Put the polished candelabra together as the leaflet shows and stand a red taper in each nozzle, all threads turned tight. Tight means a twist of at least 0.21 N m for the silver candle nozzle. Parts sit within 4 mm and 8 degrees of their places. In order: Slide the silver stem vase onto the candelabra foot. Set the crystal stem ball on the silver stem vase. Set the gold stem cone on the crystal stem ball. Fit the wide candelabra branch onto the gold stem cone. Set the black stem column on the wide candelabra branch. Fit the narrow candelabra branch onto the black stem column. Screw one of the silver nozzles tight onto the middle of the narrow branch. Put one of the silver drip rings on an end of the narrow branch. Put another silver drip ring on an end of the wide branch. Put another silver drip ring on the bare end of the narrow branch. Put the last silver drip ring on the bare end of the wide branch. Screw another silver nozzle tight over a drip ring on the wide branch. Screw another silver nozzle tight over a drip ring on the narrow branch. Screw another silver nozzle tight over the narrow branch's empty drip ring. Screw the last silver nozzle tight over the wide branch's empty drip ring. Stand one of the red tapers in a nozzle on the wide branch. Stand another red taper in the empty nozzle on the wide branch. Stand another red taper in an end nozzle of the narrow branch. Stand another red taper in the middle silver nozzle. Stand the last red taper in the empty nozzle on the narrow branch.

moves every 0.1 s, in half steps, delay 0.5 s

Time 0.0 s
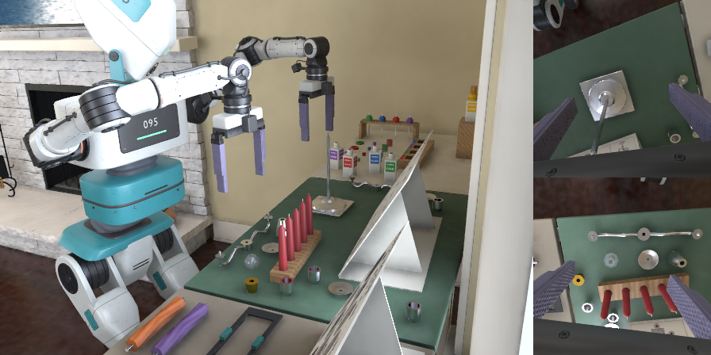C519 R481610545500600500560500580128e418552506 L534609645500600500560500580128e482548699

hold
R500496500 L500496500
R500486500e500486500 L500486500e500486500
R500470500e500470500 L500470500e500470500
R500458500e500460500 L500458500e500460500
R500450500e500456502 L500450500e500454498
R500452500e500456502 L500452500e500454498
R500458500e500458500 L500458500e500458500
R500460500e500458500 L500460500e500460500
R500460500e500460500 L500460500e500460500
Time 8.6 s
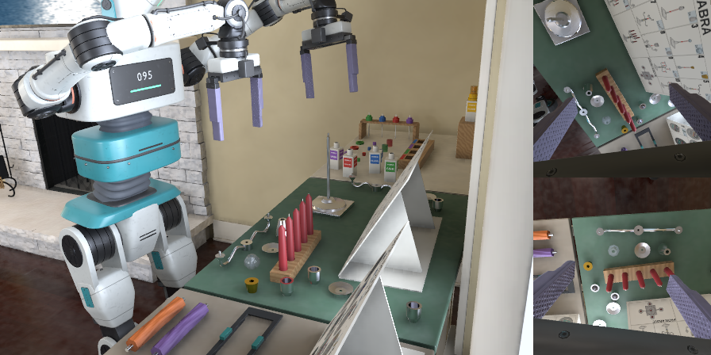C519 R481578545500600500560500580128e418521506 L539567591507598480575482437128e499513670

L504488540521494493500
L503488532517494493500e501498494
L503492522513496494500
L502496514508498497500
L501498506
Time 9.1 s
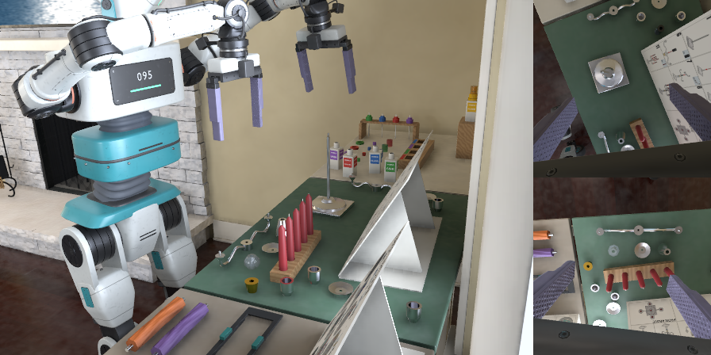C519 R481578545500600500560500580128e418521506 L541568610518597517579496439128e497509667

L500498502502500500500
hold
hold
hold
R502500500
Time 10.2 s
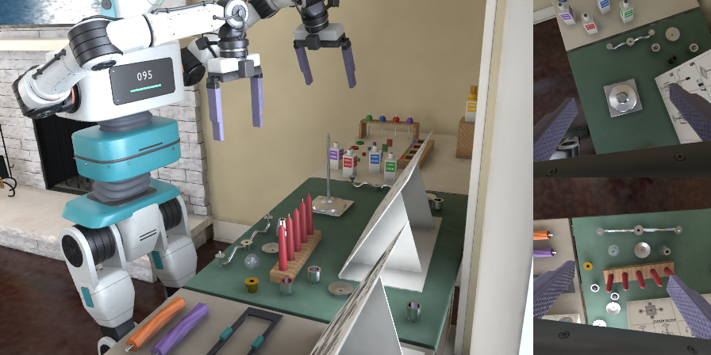C519 R481578545500600500560500580128e418521506 L542565619523592532582500442128e497508666

R540486496496502470500e481478495
R542480498495500468500e477476493
R543474502497500466500e473472496
R541470506499498462500e469470494
R540466512500494460500e465470493
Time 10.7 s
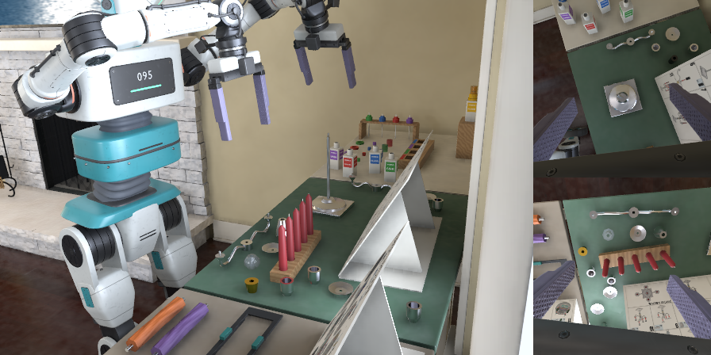C519 R487577544514599497562494578128e415518505 L542565619523592532582500442128e497508666

R535462519502488461500e463468495
R526458529502484461500e461468496
R516454540504482461500e457468496
R504456552509476464500e455468496
R502452552501466465500e459476494
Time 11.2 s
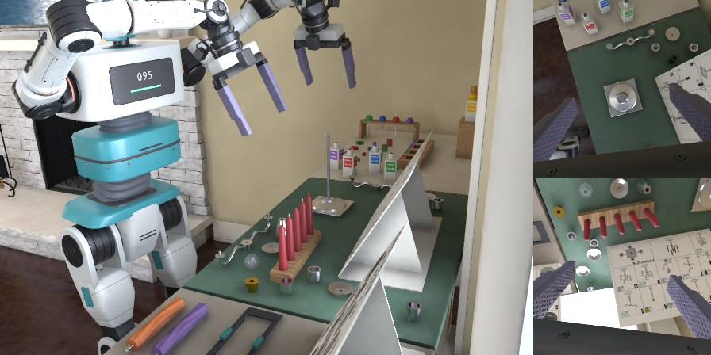C519 R498571544544590493558478579128e409511504 L542565619523592532582500442128e497508666

R518442542478452457500
R533432532454442450500
R531428530444440446500e492524473
R517428534439440442500e491528469
R501434536435442441500
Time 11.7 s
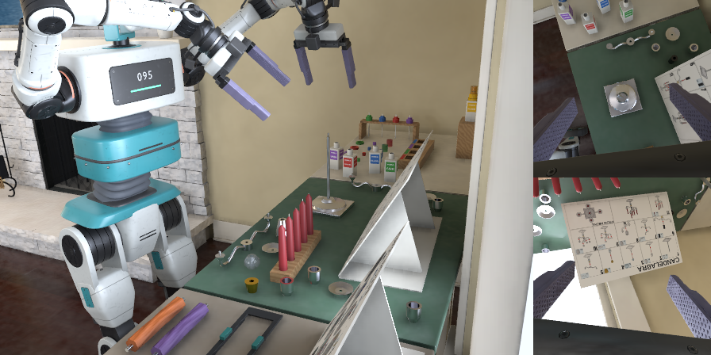C519 R504560554573568506532457585128e397502503 L542565619523592532582500442128e497508666

R488444540433444439500
R476456544430448437500
R466468541428450436500
R457482539426452438500
R445492538426450436500
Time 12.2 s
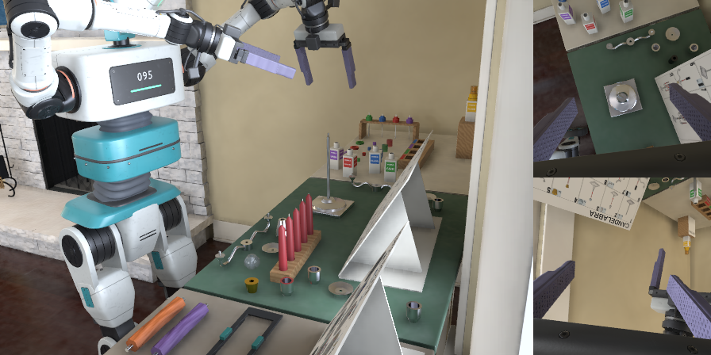C519 R510541564588536530469497595128e393505497 L542565619523592532582500442128e497508666

R429502539424444434500
R416518530420440435500
R410538517420440437500
R409554501423442442500
R415566484425442446500e470502490
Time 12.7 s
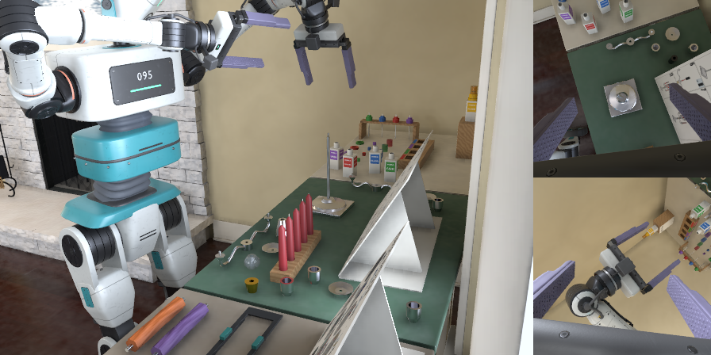C519 R502531576581515557453576545128e389511491 L542565618523592532582500442128e497508666

R422574467428442452500
R428580452431444457500
R435580441436448463500
R442574432441450470500
R447568425444454476500
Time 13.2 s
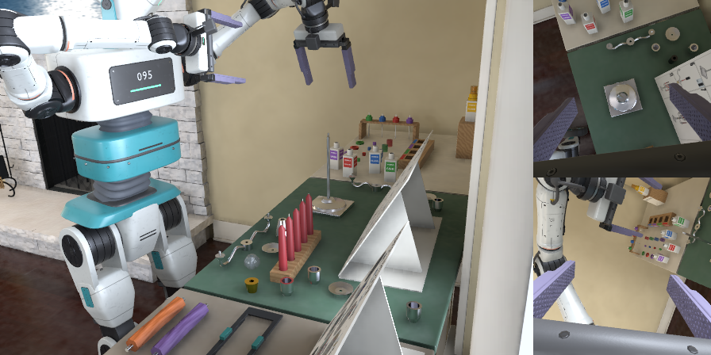C519 R479538582552528580508592462128e382515485 L542565619523592532582500442128e497508666

R454562422449458481500
R459552423454460487500
R463544425458464490500
R470536430465470493500
R473528439469476496500
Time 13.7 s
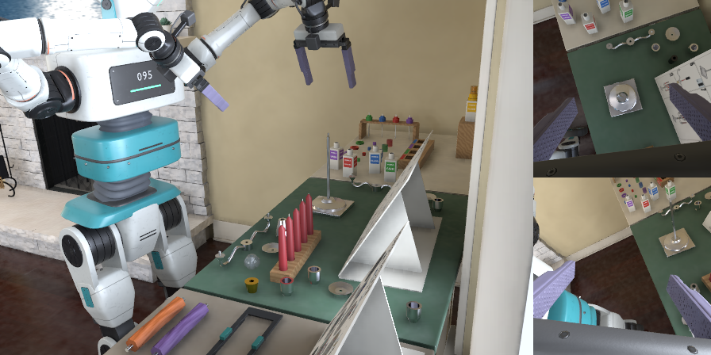C519 R460559568529563572566542437128e374517483 L542565619523592532582500442128e497508666

R478522449476480499500
R482516458482484501500
R487510469486488500500
R493506481490492499500
R497502492
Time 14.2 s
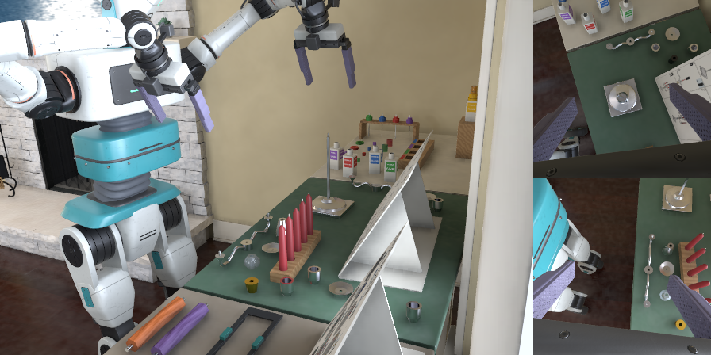C519 R449573547517585549590507456128e369519481 L542565619523592532582500442128e497508666

hold
hold
B500500501
B498500507
B495500517
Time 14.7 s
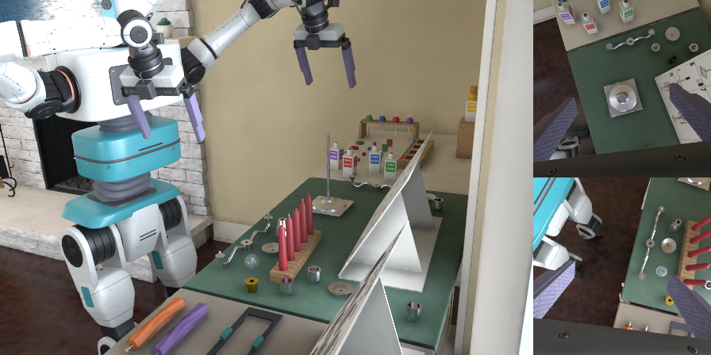C519 R444577536512592537595500469128e368519481 L542565619523592532582500442128e497508666

B492500529
L498500504 B490500540
R502500502 B488499550
B485499558
L498500502 B483499565
B482499571
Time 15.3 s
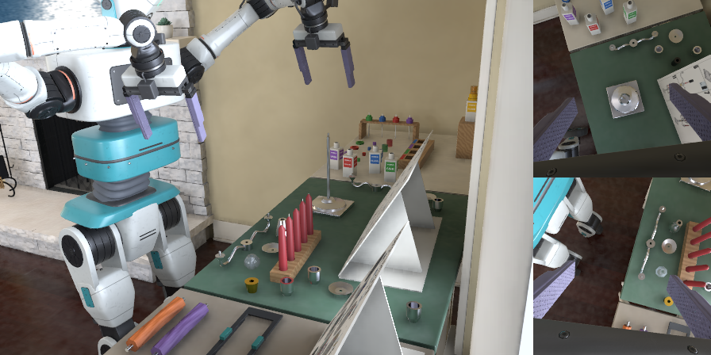C519 R445577538511592537596500471128e370519481 L541565623522592533583500444128e495508669

B481499574
B481499575
L500498500 B481498575
B481498574
R500500500 B482499570
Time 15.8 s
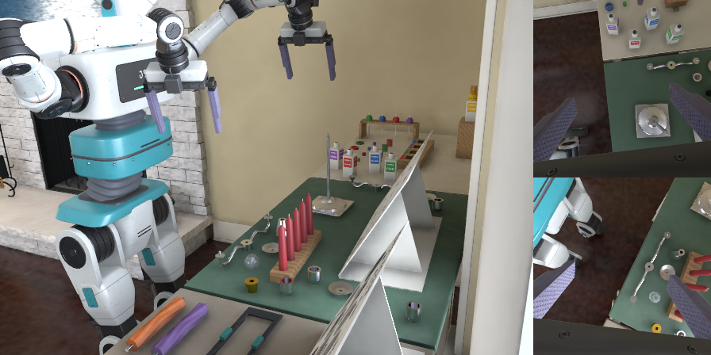C519 R452577554503592538600500491128e389519484 L528565657515592536592500462128e474508693

B484499565
R500500500 B485499558
B487499549
B490500539
L502500497 B493500528
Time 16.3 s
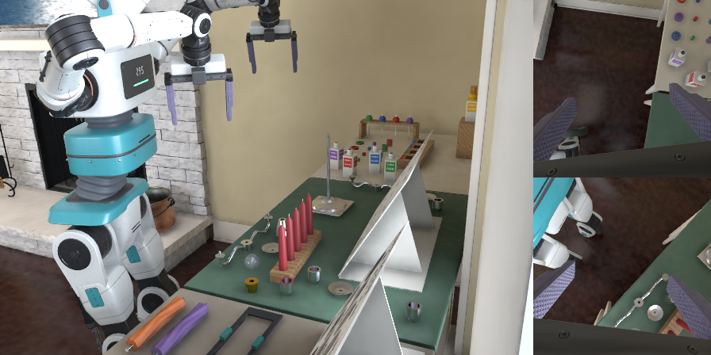C519 R455577580492593537598500520128e416519494 L498565700504592539600500490128e436508719

B496500517
R502500497 L504500498 B499500508
B505500509
B513500521
L500502503 B522501536
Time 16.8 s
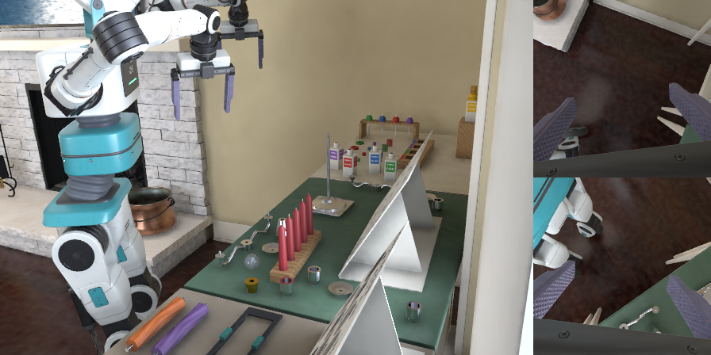C519 R452577598485593535592500540128e432519506 L469565725496592539599500511128e404508730

R502502504 B529502549
B535502559
L499502502 B539502567
B541502571
R500500503 B542503571
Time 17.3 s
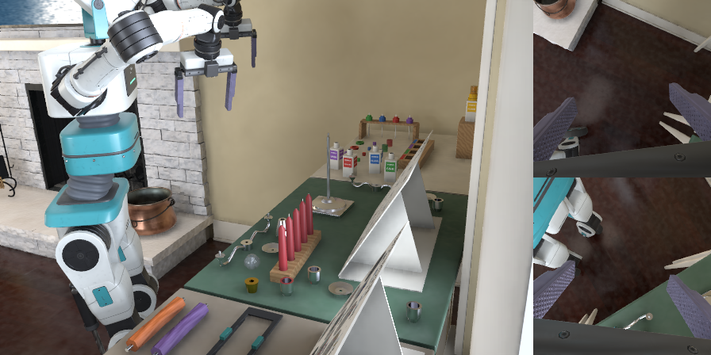C519 R454577603483592534589500545128e440519510 L464564730494592539599500517128e399508732

B540503568
B537502563
R499500498 B532502554
B525501543
L500498500 B517501531
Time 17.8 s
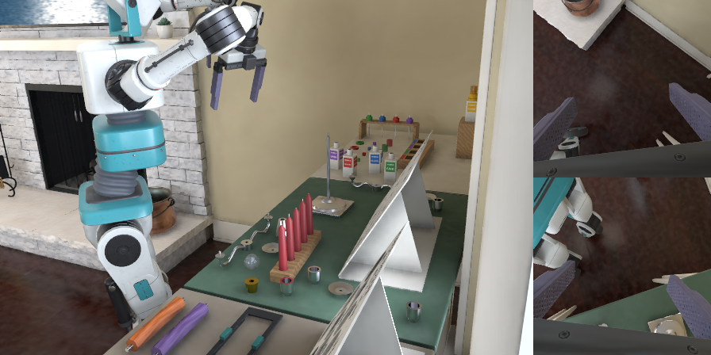C519 R474577629475592529576500565128e481519535 L454565755485592536592500539128e390508742

B509500516
R500498496 L501498497 B503500502
B502500491
B505500482
B509500474
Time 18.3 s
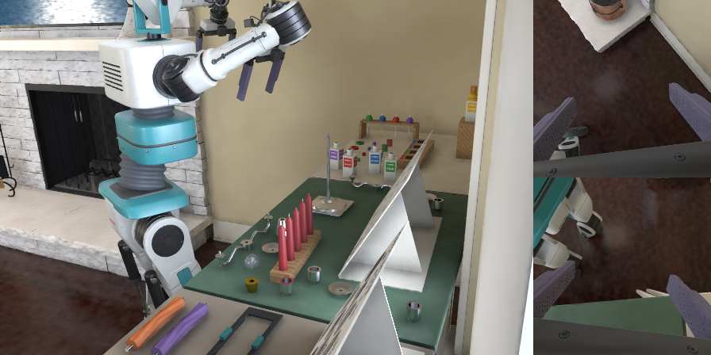C519 R486577658469592522560500580128e514519568 L438565777477592531581500559128e379508749

L504502500 B512499465
B515499457
B518499450
B520499443
R500502500 L503500501 B521499437
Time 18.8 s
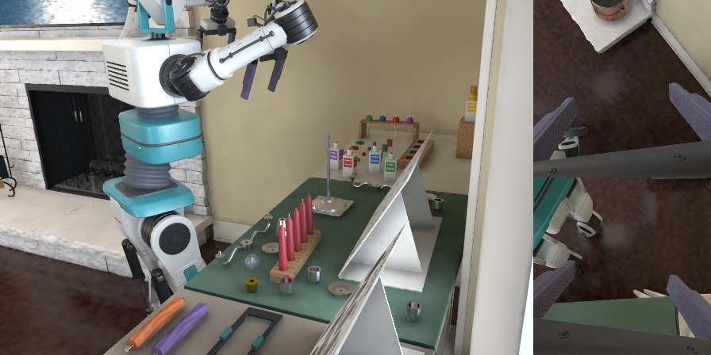C519 R488577660470593523559500580128e517519570 L441565778477592532581500559128e382508751

B522499432
R500500497 B524499428
B525498424
B526498422
B527498421
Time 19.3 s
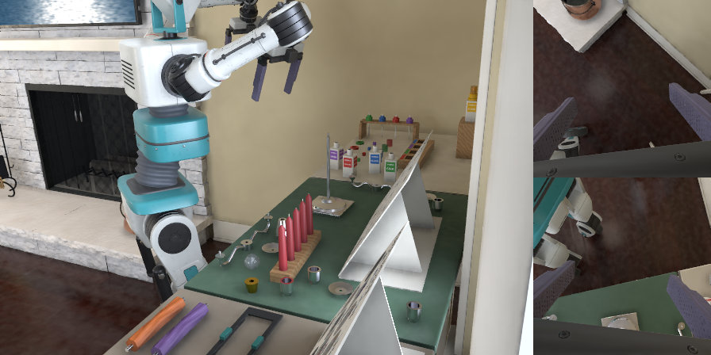C519 R500577649474592528573500569128e512519555 L474565774483592535590500544128e411508757

B527498421
B526498422
B525498424
B524498426
L500500500 B523498430
